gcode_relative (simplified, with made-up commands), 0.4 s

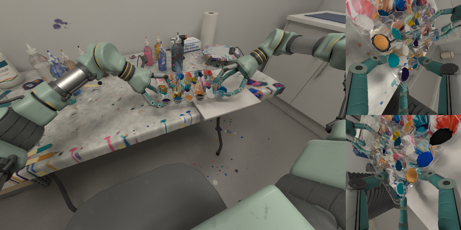R 488 -434 94, 15 71 -69, -8 -68 -73, 73, tips 0 -45 146, 39 22 146, -39 22 146. L 530 -179 96, -9 -71 -70, -14 -68 71, 78, tips 0 45 146, 42 -24 147, -41 -24 146. Camera 100 -35 437, 64 -28 -72, -40 -92 0

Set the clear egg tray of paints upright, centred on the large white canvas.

T1 G91 G1 X-17.4 Y-76.4 Z-1.9 A0.1 B-1.2 C-2.6 S58.6
T2 G91 G1 X-3.3 Y-79.5 Z0.4 A0.4 B-0.9 C-2.9 S63.0
